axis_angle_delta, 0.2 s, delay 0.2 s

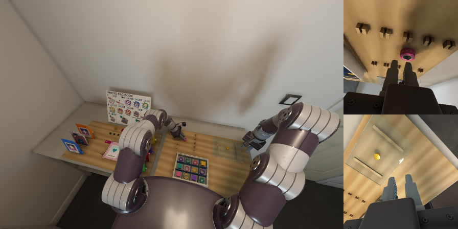R 443 -366 1025, 1 0 -100, -64 -77 0, 20. L 515 32 891, 0 -57 -82, 100 -1 1, 14. Base. Camera 21 16 1709, 65 14 -74, 21 -98 0

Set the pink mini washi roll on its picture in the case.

right position: 0.0 -0.1 0.0; rotation: 0.96 0.28 0.03 0.1
left position: 0.0 -1.9 -2.4; rotation: -0.19 -0.87 0.45 0.2
base: 0.0 0.0 0.0
